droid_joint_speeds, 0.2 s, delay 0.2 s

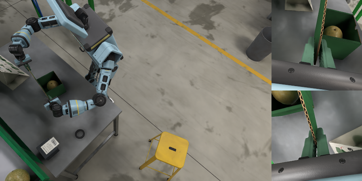R joints 97 32 -74 83 89 -87 -41, 555 -143 226, 2 25 -97, 100 0 3, 4. L joints 66 39 -42 77 116 -74 -73, 552 172 209, 2 -91 -42, -100 -1 -3, 12. Torso joints 480. Base. Camera 527 1043 1647, -35 -31 -88, -78 62 9

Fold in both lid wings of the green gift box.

[-0.01, 0.05, 0.00, 0.13, -0.04, 0.03, 0.25, 1.00, -0.14, 0.12, 0.05, 0.27, -0.03, 0.23, 0.19, 1.00, 0.000, 0.000, 0.000, 0.00]
